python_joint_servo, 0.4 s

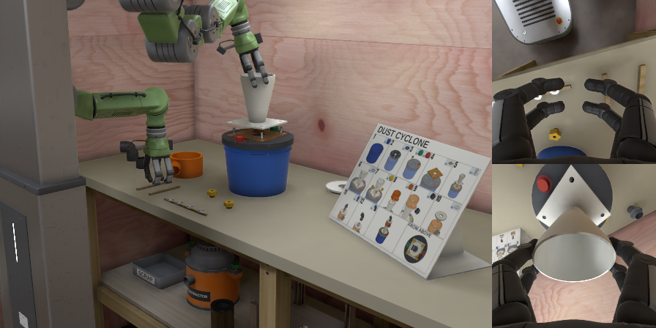R joints -30 44 45 19 26 -124 16, 654 53 359, 26 -19 -95, 60 80 1, 94, tips 18 -55 147, 18 54 147, -18 57 147, -18 -57 147. L joints -5 -45 61 70 33 -105 -68, 349 175 54, 0 0 -100, 28 96 0, 25, tips 18 21 131, 18 -21 131, -18 -21 130, -18 20 131. Torso joints 823. Base. Camera -667 -1256 594, 67 69 -27, 72 -70 0
right.servo_j([-0.529, 0.763, 0.788, 0.333, 0.452, -2.160, 0.283])
right.gripper.move(0.094)
right.move_thumb(0.018, -0.055, 0.147)
right.move_index(0.018, 0.054, 0.147)
right.move_middle(-0.018, 0.057, 0.147)
right.move_ring(-0.018, -0.057, 0.147)
left.servo_j([-0.088, -0.780, 1.068, 1.228, 0.576, -1.828, -1.194])
left.gripper.move(0.025)
left.move_thumb(0.018, 0.021, 0.131)
left.move_index(0.018, -0.021, 0.131)
left.move_middle(-0.018, -0.021, 0.130)
left.move_ring(-0.018, 0.020, 0.131)
torso.move(0.823)
base.move(0.000, 0.000, 0.000)

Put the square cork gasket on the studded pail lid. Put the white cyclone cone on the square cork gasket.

right.servo_j([-0.523, 0.753, 0.787, 0.338, 0.453, -2.152, 0.271])
right.gripper.move(0.079)
right.move_thumb(0.018, -0.038, 0.147)
right.move_index(0.019, 0.024, 0.145)
right.move_middle(-0.017, 0.029, 0.147)
right.move_ring(-0.017, -0.026, 0.146)
left.servo_j([-0.092, -0.780, 1.069, 1.227, 0.576, -1.829, -1.190])
left.move_thumb(0.018, 0.020, 0.130)
left.move_index(0.018, -0.020, 0.130)
left.move_ring(-0.018, 0.020, 0.130)
